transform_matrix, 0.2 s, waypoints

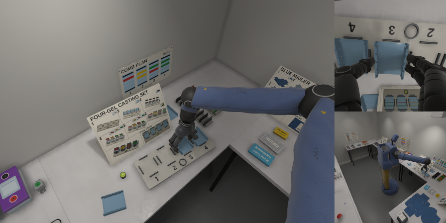R 704 -465 62, -1 0 -100, -10 99 0, 77, tips 0 -50 176, 15 50 178, -15 49 178. Base. Camera 268 -80 1001, 55 -34 -77, -47 -88 5
matrix: -0.995 -0.102 -0.006 0.704 -0.102 0.995 -0.003 -0.465 0.006 -0.003 -1.000 0.062; gripper: 0.077; thumb: 0.000 -0.050 0.176; index: 0.015 0.050 0.178; middle: -0.015 0.049 0.178
base: 0.000 0.000 0.000

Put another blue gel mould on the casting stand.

matrix: -0.995 -0.101 -0.005 0.704 -0.101 0.995 -0.003 -0.465 0.005 -0.003 -1.000 0.054; gripper: 0.062; thumb: 0.000 -0.037 0.175; index: 0.015 0.039 0.177; middle: -0.015 0.039 0.177
